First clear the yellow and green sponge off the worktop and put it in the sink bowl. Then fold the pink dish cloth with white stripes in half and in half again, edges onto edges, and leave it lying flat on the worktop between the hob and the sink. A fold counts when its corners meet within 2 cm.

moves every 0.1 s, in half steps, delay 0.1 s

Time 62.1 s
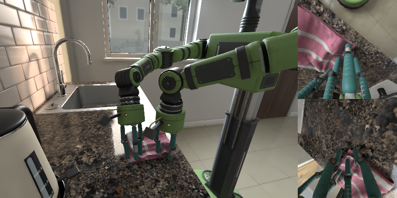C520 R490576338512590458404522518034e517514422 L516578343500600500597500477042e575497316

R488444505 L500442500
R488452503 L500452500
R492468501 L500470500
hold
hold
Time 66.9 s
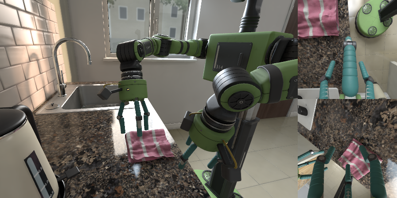C520 R492560342511593464404519520070e514501426 L532573329489593534580488559080e606499299

L504512500530470504500
L502510502530470504500
L502512504530472504500
L502510502526474504500
L502508500520480503500
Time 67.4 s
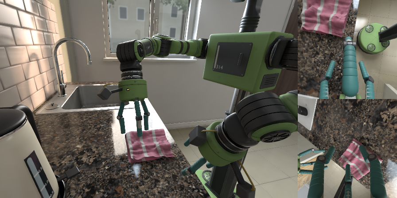C520 R492560342511593464404519520070e514501426 L533575329475583550565475572080e613505297

hold
hold
hold
L500500502500500500500
Le502510500
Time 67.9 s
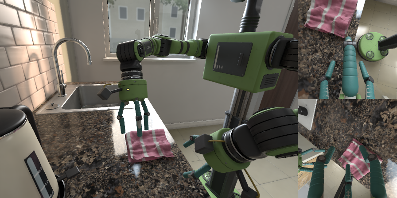C520 R492560342511593464404519520070e514501426 L533576329471579554560471575080e615506297

Le508528501
Le512540501
Le516542501
Le512542503
Le512542505
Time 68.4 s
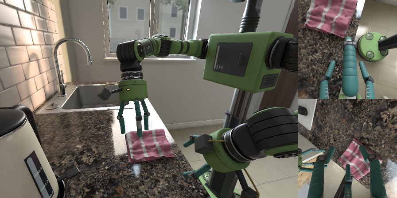C520 R492560342511593464404519520070e514502426 L533576329471579554560471575080e617512297

Le510542507
Le505546508
Le507544509
Le505544510
Le505546512
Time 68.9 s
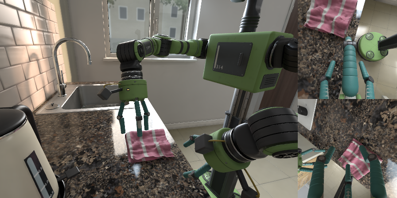C520 R492560342511593464404519520070e514501426 L533576329471579554560471575080e619523299

Le503546514
L500500500e501548516
Le499548518
Le496552522
Le494554526
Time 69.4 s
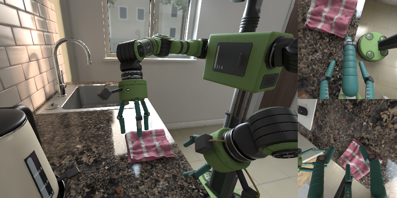C520 R492560342511593464404519520070e514501426 L533576329471579554560471575080e620532302

Le492554528
Le490556531
Le485556535
Le481556539
Le479554543
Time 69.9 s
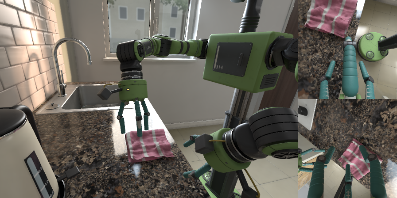C520 R492560342511593464404519520070e514501426 L533576329471579554560471575080e617546310

Le475554546
L500500502e475550548
L503500510500492500500e491540537
L507500519500482500500e514530525
L512502531500470500500e539528521
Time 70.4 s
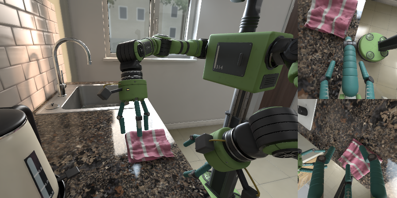C520 R492560342511593464404519520070e514501426 L534576330468579553557471577080e614557319

L515500541500462500500e550532524
L519500549500456500500e556534530
L518498551500454500500e542546551
L517500549500456500500e509574605
L517500547502458500500e475590657
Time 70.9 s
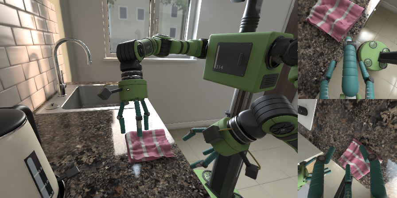C520 R492560342511593464404519520070e514501426 L537576340453579539529472591080e623566329

L519502545502456500500e459582686
L519504547500454498500e463558682
L519508545500456498500e479534661
L517514539500462498500e497518632
L514524527500474498500e512508591
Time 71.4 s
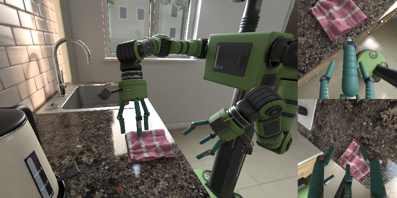C520 R492560342511593464404519520070e514501426 L541577350442578522497471596080e618579366

L507530515e520504552
L502524504
L498514500500500500500
hold
hold
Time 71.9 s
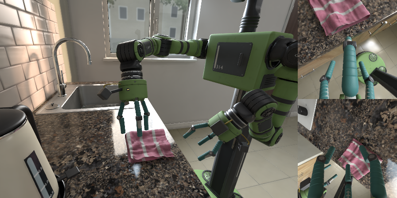C520 R492560342511593464404519520070e514501426 L542581352441579518491471595080e621579373

hold
R520510501502500502460
R542522503506500502460
R568536505510498503460
R580542506510500503460
R590548504512500505470
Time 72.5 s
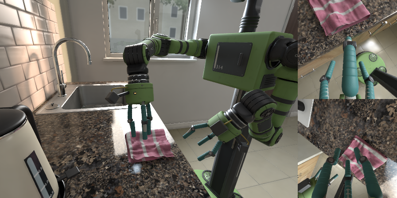C520 R500564342510594468404517520022e513501427 L542581352441579519491471595080e621579373

R590548504510500505500
R578550504510500503500
R558550504508500501500
R534550504
R514546503
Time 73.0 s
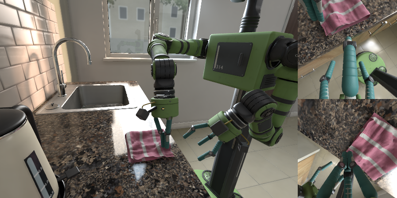C520 R517575343507596475403513522002e514502425 L542581352441579519491471595080e621579373

R502534504
R498520506
R495508512
R495502516
R493500516
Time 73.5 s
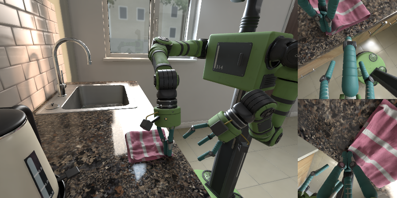C520 R517581344507597475403513522002e514505425 L542581352441579519491471595080e621579373

R495500514
R495500508
hold
hold
hold
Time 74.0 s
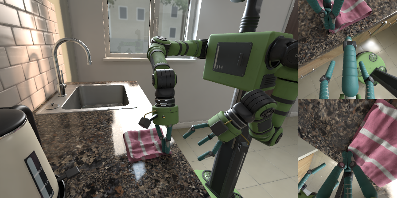C520 R516581347507597475403513522002e513504428 L542581352441579519491471595080e621579373

R500498500
R500484504
R499468512
R494466532
R490476551
R485496563
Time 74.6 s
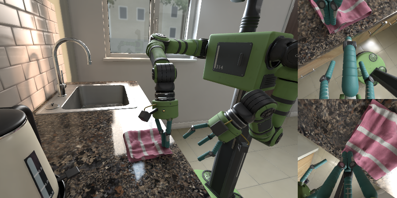C520 R516576351507597475403513522002e510500433 L542581352441579519491471595080e621579373

R486508561
R489522545
R494526528
R497524518
R495514516
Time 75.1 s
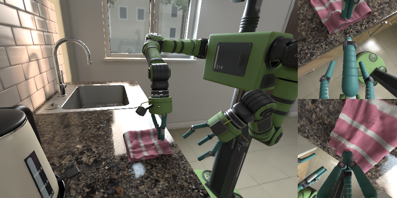C520 R513579361507597475403513522002e506500441 L542581352441579519491471595080e621579373

R495510516
R495506512
R497494508e500486504
R500474504e500478504
R500456502
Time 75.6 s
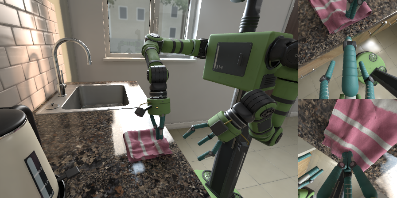C520 R512580363507597475403513522002e506501443 L542581352441579519491471595080e621579373

R500450502
R500462502
hold
L500500500
hold
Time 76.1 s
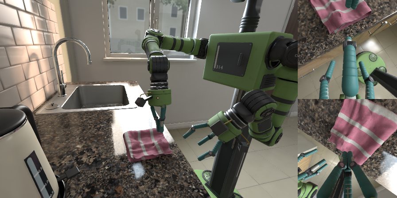C520 R512572364507597475403513522002e506495444 L542581352441579519491471595080e621579373

hold
L505500490500510500500
R500500500 L510502479500520500500
L512504467500526502500
L512504467500526502500
L508502478500518500500
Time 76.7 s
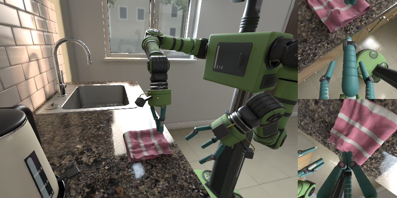C520 R512572364507597475403513522002e506495444 L544582348444578526504471596080e620579366

hold
L502500500
hold
hold
R493488491
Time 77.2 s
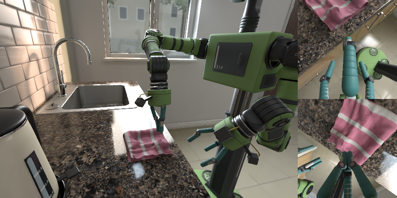C520 R512572364507597475403513522002e506495444 L545582347445579528508471595080e620579364

R485476483500500500528
R472456470
R467446464500500500540
R461438457500500502532
R459436457500500500528
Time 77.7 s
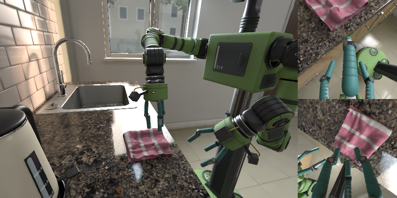C520 R507563358507597475403513522051e508493440 L545582346445579528508471595080e620579364

R459436455
R461438457500500500519
R467448464
R474460472
R485478485
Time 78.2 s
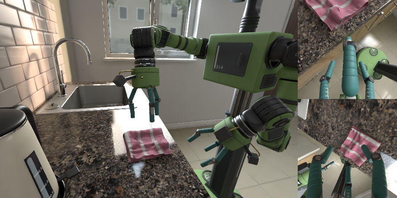C520 R499550349507597475403513521080e512491430 L545582346445579528508471595080e620579364

hold
R498498500
hold
hold
hold
